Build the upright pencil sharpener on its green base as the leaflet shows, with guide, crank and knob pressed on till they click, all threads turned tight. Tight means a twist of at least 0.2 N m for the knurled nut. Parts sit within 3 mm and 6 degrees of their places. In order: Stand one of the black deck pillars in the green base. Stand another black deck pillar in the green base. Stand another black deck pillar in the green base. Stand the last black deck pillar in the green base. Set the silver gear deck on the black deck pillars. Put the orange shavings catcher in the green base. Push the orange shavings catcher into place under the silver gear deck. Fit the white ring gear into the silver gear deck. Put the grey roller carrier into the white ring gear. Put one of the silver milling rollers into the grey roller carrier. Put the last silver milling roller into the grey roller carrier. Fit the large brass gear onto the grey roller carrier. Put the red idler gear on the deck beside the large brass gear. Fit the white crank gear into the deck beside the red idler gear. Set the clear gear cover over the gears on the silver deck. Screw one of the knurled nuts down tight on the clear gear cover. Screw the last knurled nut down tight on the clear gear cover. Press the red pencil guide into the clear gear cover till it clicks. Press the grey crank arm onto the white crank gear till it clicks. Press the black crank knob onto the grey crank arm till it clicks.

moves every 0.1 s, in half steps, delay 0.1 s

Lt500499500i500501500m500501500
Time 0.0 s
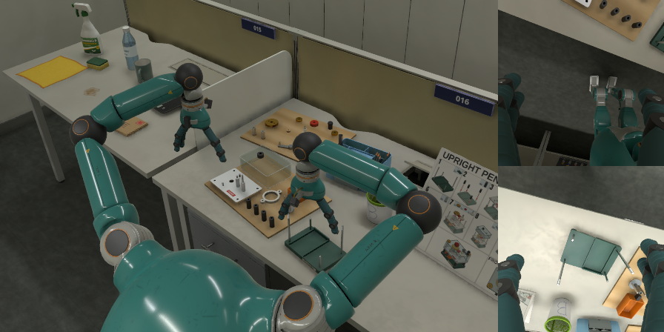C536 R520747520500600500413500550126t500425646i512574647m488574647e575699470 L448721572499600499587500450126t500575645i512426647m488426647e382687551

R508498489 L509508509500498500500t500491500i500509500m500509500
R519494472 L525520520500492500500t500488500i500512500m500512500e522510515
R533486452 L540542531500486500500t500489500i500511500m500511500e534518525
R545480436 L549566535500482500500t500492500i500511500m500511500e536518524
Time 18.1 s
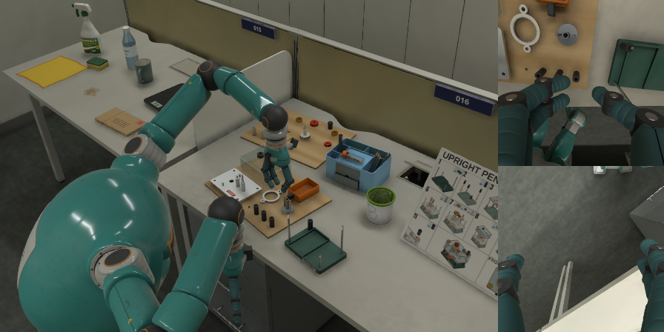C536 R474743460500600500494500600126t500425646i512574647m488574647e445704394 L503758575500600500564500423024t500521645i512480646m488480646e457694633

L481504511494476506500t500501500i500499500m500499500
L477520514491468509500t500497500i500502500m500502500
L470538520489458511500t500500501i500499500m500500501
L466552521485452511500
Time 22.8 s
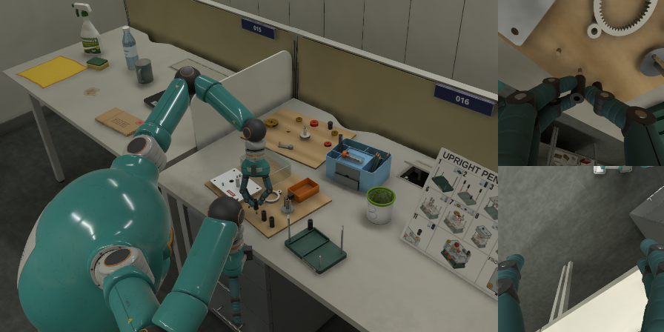C536 R474743460500600500494500600126t500425646i512574647m488574647e445704394 L484782588495596474599501485006t500511645i512488646m488488646e435707653

hold
L511478491500498500500
L524454478500496500500
L541442463500490502500e538472473
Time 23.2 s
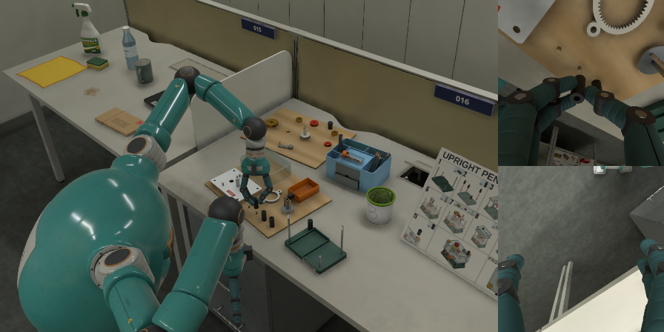C536 R474743461500600500494500600126t500425646i512574647m488574647e445704394 L485780587495596474599501486006t500511645i512488646m488489646e436706652

L556438450500482502500e551462460
L565440441502476502500e560466453
L569448437502474502500e564472447
L573456436500472502500e563472441
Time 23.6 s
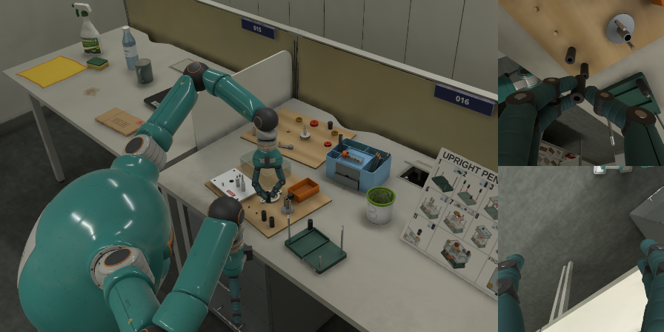C536 R474743460500600500494500600126t500425646i512574647m488574647e445704394 L497767577497596474600503498006t500511645i512488646m488489646e446700645

L575460434500472502500
L576464432502472502500
L576470432502470502500
L578476430500470500500
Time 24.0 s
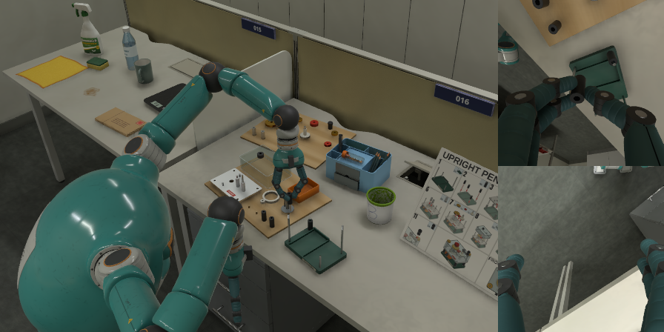C536 R474743461500600500494500600126t500425646i512574647m488574647e445704394 L511759565500597474599505516006t500511645i512488646m488489646e460694630

L580478430500470500500
L580482430500470502500
L580488430500470502500
L578496432500470500500
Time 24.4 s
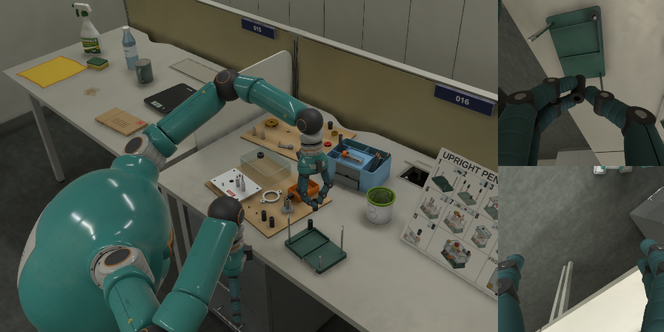C536 R474743461500600499494500600126t500425646i512574647m488574647e445704394 L530753548504597476591506540006t500511645i512488646m488489646e472693611

L573500436500472500500
L558508448500480500500
L541512463500490500500
L522508482500496498500
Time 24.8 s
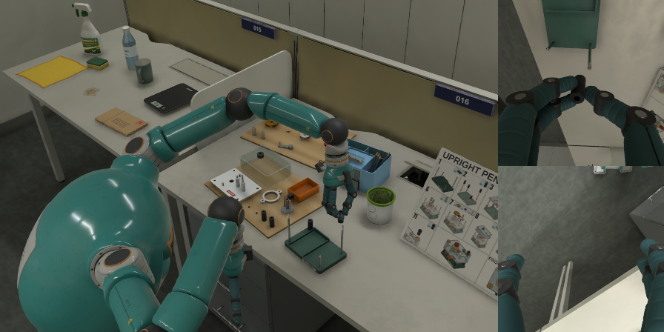C536 R474743460500600500494500600126t500425646i512574647m488574647e445704394 L545753534507597477582508557006t500511645i512488646m488489646e480698590

hold
L502500502
hold
hold
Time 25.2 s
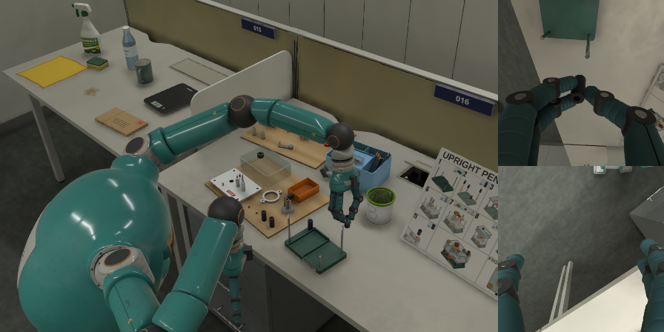C536 R474743461500600500494500600126t500425646i512574647m488574647e445704394 L548754531508597477581507559006t500511645i512488646m488489646e482699586

L497506512502500502500
L492510523504500504500
L492512527504500504500
L492510523504500504500e497494510
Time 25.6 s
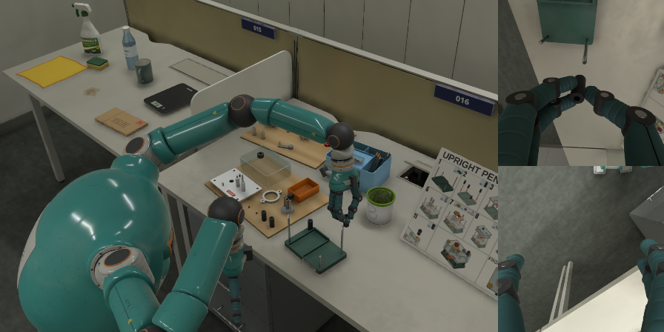C536 R474743460500600500494500600126t500425646i512574647m488574647e445704394 L547755534506597479581507559006t500511645i512488646m488489646e481699588

L495508514
hold
hold
hold
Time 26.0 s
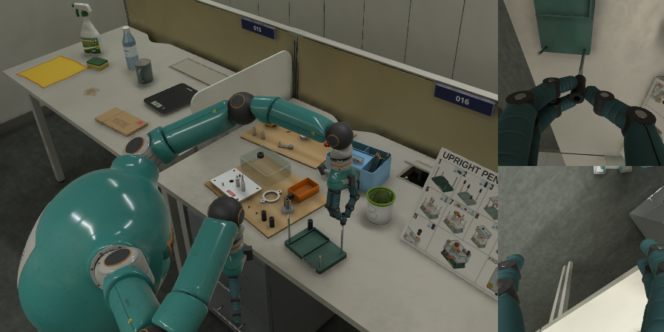C536 R474743460500600500494500600126t500425646i512574647m488574647e445704394 L546757537505598480580508559006t500511645i512488646m488489646e481699589

L498502500
L498506500
L500506500
L500506500
hold
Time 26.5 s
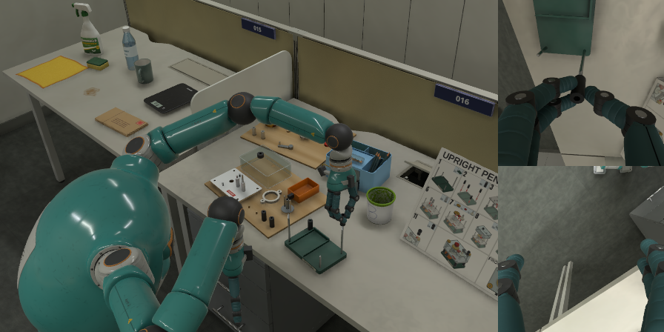C536 R474743460500600500494500600126t500425646i512574647m488574647e445704394 L546758537505598480580508559006t500511645i512488646m488489646e481699590

L500504500
L500504500
L500506500
hold
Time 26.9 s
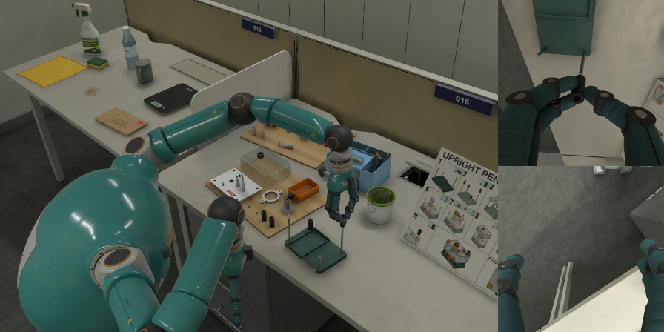C536 R474743460500600500494500600126t500425646i512574647m488574647e445704394 L546759537505598480580508559006t500511645i512488646m488489646e481699590

L500504500
L500504500
L500506500
hold
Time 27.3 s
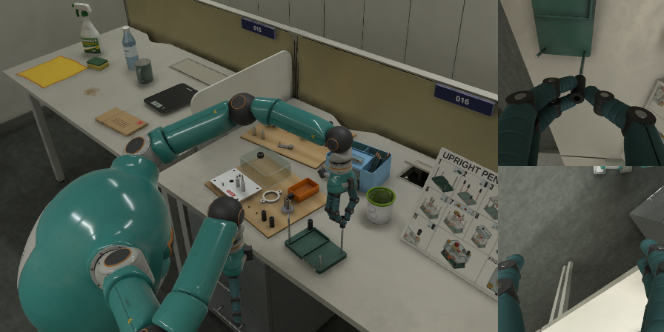C536 R474743460500600500494500600126t500425646i512574647m488574647e445704394 L546760537505598480580508559006t500511645i512488646m488489646e481700590

hold
L500500500t500495499m500505498
hold
L500502500
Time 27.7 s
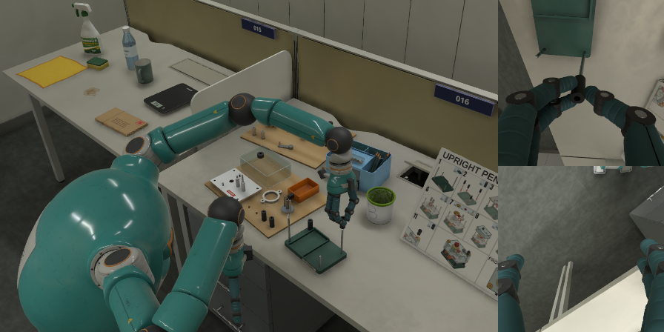C536 R474743460500600500494500600126t500425646i512574647m488574647e445704394 L546760537505598480580508559006t500512646i512488646m488489646e481700590

L500518500
L500536500
L500546500
L498548500
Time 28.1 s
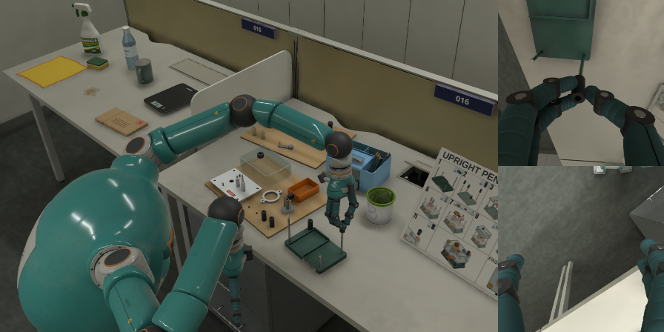C536 R474743461500600500494500600126t500425646i512574647m488574647e445704394 L546765537505598480580508559006t500512646i512488646m488489646e482701590

L498546500
L500546500
L500546500
L500546500
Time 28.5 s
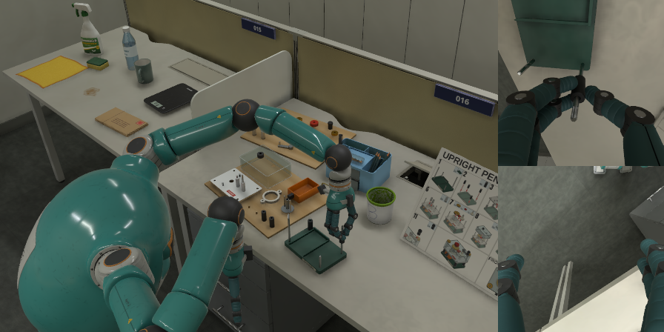C536 R474743460500600500494500600126t500425646i512574647m488574647e445704394 L546775537505598480580508559006t500512646i512488646m488489646e483706591

L500544500
L500540500
L500532500
L500520500
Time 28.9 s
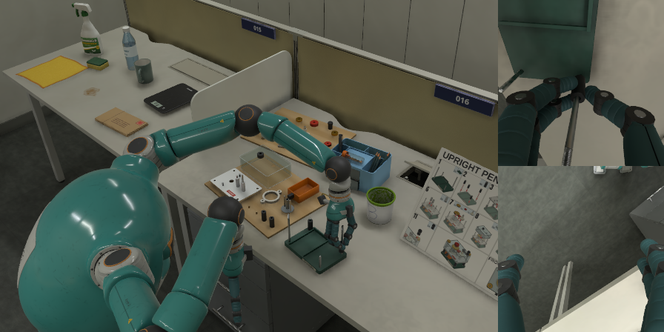C536 R474743460500600500494500600126t500425646i512574647m488574647e445704394 L546785537505598480580508559006t500512646i512488646m488489646e484711592

hold
hold
Lt500496498i500504499m500503499
L500502500t500499500i500501500m500501500
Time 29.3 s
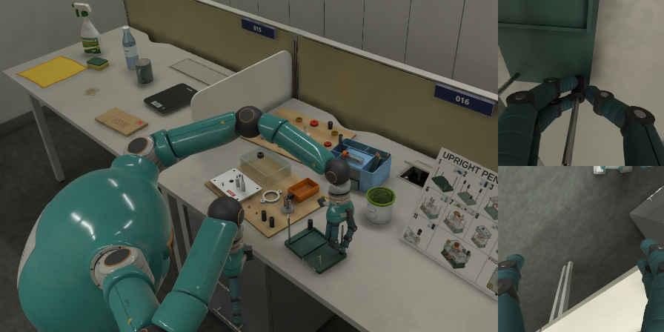C536 R474743460500600500494500600126t500425646i512574647m488574647e445704394 L546786537505598480580508559006t500512646i512488646m488489646e485712591

Lt500501500i500499500m500499500
Lt500502500i500498500m500498500
Lt500504500i500497500m500497500
Lt500505500i500496500m500496500
